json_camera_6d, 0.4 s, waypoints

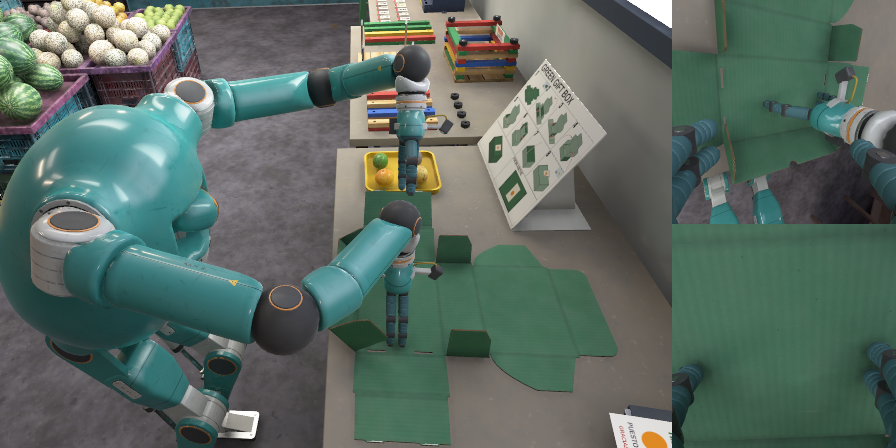R 121 177 1004, 4 78 62, -7 63 -78, 126, tips 0 -72 145, 12 71 147, -12 70 147. L 147 -78 996, 0 99 15, -9 15 -98, 102, tips 0 61 146, 12 -58 147, -12 -58 147. Base. Camera 790, -4 -78 -63
{"right": {"position": [0.121, 0.177, 1.004], "rotation": [0.997, 0.012, -0.082, -0.072, 0.625, -0.777], "gripper": 0.126, "thumb": [0.000, -0.072, 0.145], "index": [0.012, 0.071, 0.147], "middle": [-0.012, 0.070, 0.147]}, "left": {"position": [0.147, -0.078, 0.996], "rotation": [0.996, 0.017, -0.088, -0.089, 0.153, -0.984], "gripper": 0.102, "thumb": [0.000, 0.061, 0.146], "index": [0.012, -0.058, 0.147], "middle": [-0.012, -0.058, 0.147]}, "base": [0.000, 0.000, 0.000]}

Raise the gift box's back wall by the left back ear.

{"right": {"position": [0.121, 0.187, 1.009], "rotation": [0.997, 0.016, -0.079, -0.072, 0.626, -0.776], "gripper": 0.124, "thumb": [0.000, -0.071, 0.146], "index": [0.012, 0.070, 0.147], "middle": [-0.012, 0.069, 0.147]}, "left": {"position": [0.158, -0.076, 1.000], "rotation": [0.995, 0.009, -0.095, -0.095, 0.200, -0.975], "gripper": 0.083, "thumb": [0.000, 0.048, 0.146], "index": [0.012, -0.047, 0.147], "middle": [-0.012, -0.047, 0.147]}, "base": [0.000, 0.000, 0.000]}
